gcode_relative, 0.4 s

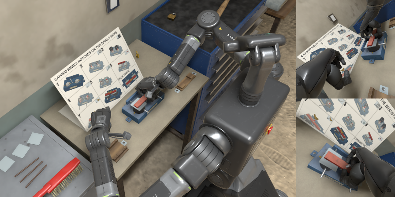R 432 -3 73, 0 0 -100, 100 1 0, 10, tips 18 29 106, 19 64 108, 6 44 63, -10 42 56, -22 41 51. L 450 225 120, 27 -31 -91, -62 67 -41, 9, tips 17 -30 106, 18 -64 108, 6 -44 74, -10 -40 66, -21 -39 59. Base. Camera -118 660 1157, 39 -48 -78, -77 -63 0

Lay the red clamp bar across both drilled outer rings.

T1 G91 G1 X-0.1 Y-0.9 Z-0.8 A0.0 B0.0 C0.0 S13.1
T1 M100 (thumb) -0.7 -13.1 4.7
T1 M100 (index) -1.4 13.8 4.9
T2 G91 G1 X0.0 Y0.0 Z0.0 A0.0 B0.0 C0.0 S9.2
